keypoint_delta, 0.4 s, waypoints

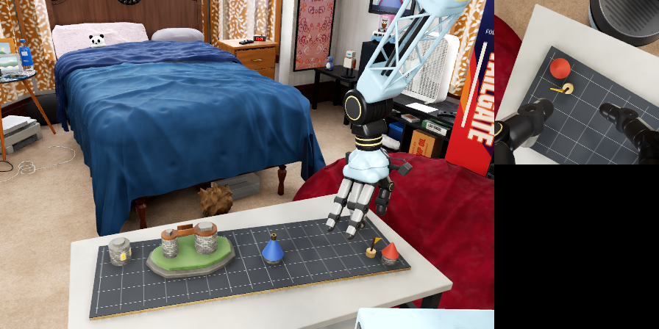R 317 560 849, 15 98 -11, -76 4 -64, 58, tips 0 -41 176, 30 122 159, 0 40 178, -30 120 161. Camera 706, 1 45 89, 100 -2 0

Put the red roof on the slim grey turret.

R549518502495504507511495479t500500500i500502498m500500500r500502497
